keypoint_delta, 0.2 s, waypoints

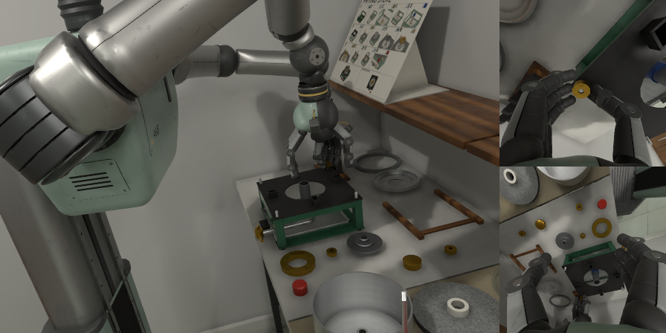R 96 355 802, 0 100 0, -100 0 8, 99, tips 0 -59 145, 23 58 147, 0 58 147, -23 58 147. L 162 525 1192, 1 100 0, -66 0 -75, 25, tips 0 20 145, 23 -18 146, 0 -23 147, -23 -17 146. Base. Camera 1448, -7 38 92, 99 17 0

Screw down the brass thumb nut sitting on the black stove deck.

R500500500505500500496500500t500500500i500500500m500500500r500500500 L499500501505501524496501477t500490496i500503498m500510497r500503498 B500500500
